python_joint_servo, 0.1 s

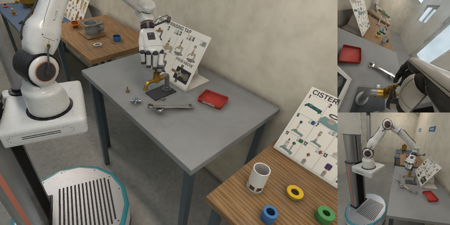R joints -31 27 100 -61 97 110, 540 140 984, 1 -5 -100, -8 -100 5, 10, tips 24 44 155, 25 90 157, 9 62 105, -14 57 94, -31 55 84. Torso joints 561. Base. Camera 223 -875 1570, 28 73 -62, 94 -33 4
arm.servo_j([-0.550, 0.463, 1.740, -1.072, 1.694, 1.918])
arm.gripper.move(0.010)
arm.move_thumb(0.024, 0.044, 0.155)
arm.move_index(0.025, 0.090, 0.157)
arm.move_middle(0.009, 0.062, 0.105)
arm.move_ring(-0.014, 0.057, 0.094)
arm.move_little(-0.031, 0.055, 0.084)
torso.move(0.561)
base.move(0.000, 0.000, 0.000)

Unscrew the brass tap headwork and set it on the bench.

arm.servo_j([-0.483, 0.594, 1.537, -1.005, 1.977, 2.020])
arm.move_thumb(0.025, 0.045, 0.154)
arm.move_index(0.024, 0.089, 0.156)
arm.move_middle(0.009, 0.062, 0.106)
arm.move_little(-0.030, 0.055, 0.084)
